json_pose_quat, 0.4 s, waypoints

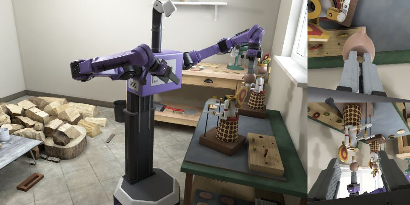R 431 -217 457, 7 78 -62, -99 -2 -14, 61. L 515 325 454, 3 1 -100, -30 95 0, 9. Base. Camera 1241 -988 750, -73 60 -34, 63 78 3
{"right": {"position": [0.431, -0.217, 0.457], "rotation": [0.349, -0.664, 0.606, 0.265], "gripper": 0.061}, "left": {"position": [0.515, 0.325, 0.454], "rotation": [0.013, -0.153, 0.988, 0.001], "gripper": 0.009}, "base": [0.000, 0.000, 0.000]}

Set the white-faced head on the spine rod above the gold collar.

{"right": {"position": [0.431, -0.218, 0.457]}, "left": {"position": [0.492, 0.215, 0.496], "rotation": [0.013, -0.092, 0.996, 0.002], "gripper": 0.000}}
